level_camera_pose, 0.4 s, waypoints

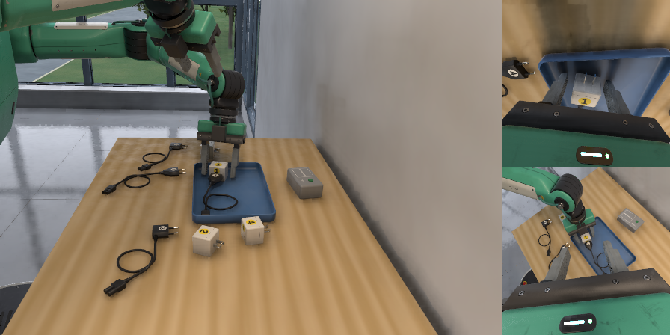R -88 144 769, 25 73 63, 92 2 -39, 56. L -62 420 899, -5 96 -27, 99 1 -15, 60. Camera 440, 2 41 91, 100 -4 0
R478536442525573563592502461056 L485605475495596473599501485060

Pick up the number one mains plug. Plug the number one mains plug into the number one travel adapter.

L485592475495596473599501485060
